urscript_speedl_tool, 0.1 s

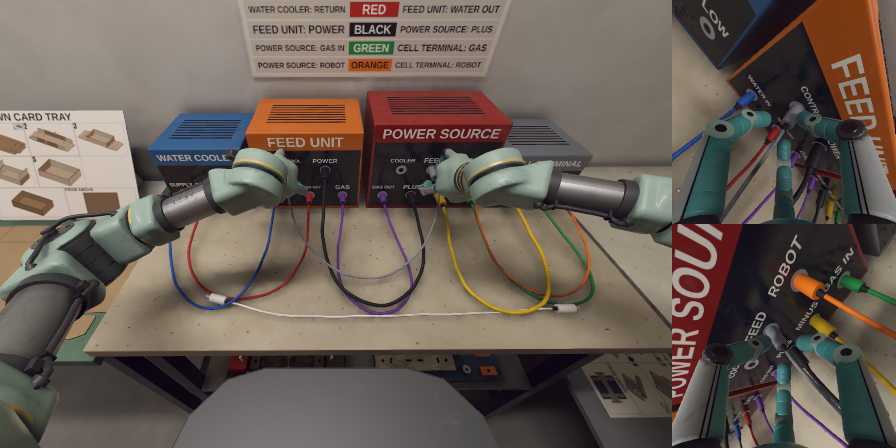R 241 387 540, 0 58 82, 0 82 -58, 34, tips 0 -25 147, 22 12 147, -22 12 147. L -119 388 540, 0 58 82, 0 -82 58, 34, tips 0 25 147, 22 -13 146, -22 -13 147. Base. Head 0 45. Camera 529, 0 71 71, 100 0 0

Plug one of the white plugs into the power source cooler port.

speedl(in_tool([0.035, -0.047, -0.089, 0.00, 0.00, 0.00]), a=5) # right
rq_move(197) # right
set_thumb([0.000, 0.000, 0.000]) # right
set_index([0.000, 0.000, 0.000]) # right
set_middle([0.000, 0.000, 0.000]) # right
speedl(in_tool([0.034, 0.048, -0.088, 0.00, 0.00, 0.00]), a=5) # left
rq_move(195) # left
set_thumb([0.000, 0.000, 0.000]) # left
set_index([0.000, 0.000, 0.000]) # left
set_middle([0.000, 0.000, 0.000]) # left
set_base([0.000, 0.000, 0.00])
set_head([0.00, 0.00])
